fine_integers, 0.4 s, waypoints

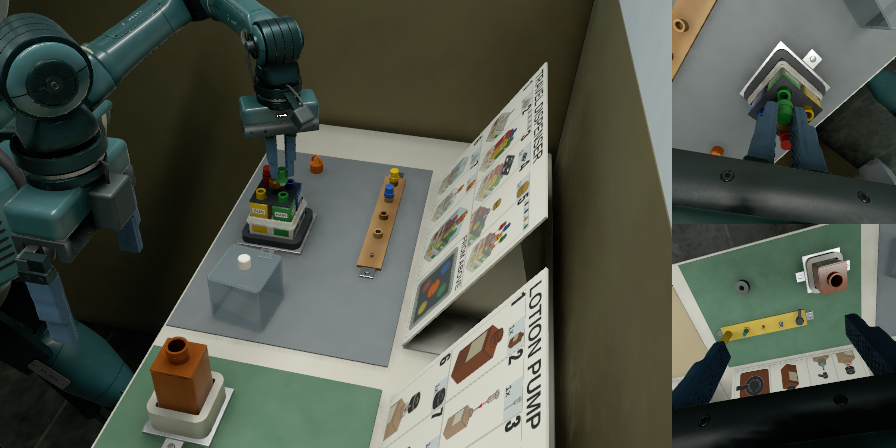R 371 -189 318, 0 0 -100, 0 100 0, 110. L 394 274 144, 0 0 -100, -89 -46 0, 14. Base. Camera 681 -582 743, -18 76 -62, 97 23 1
37124,-18881,31781,-3,31409,8,11000,39367,27447,14423,26856,-16277,-44,1380,0,0,0

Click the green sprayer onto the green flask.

37129,-18879,31780,-2,31410,9,11000,39367,27422,12360,26842,-16273,-50,717,-18,22,2
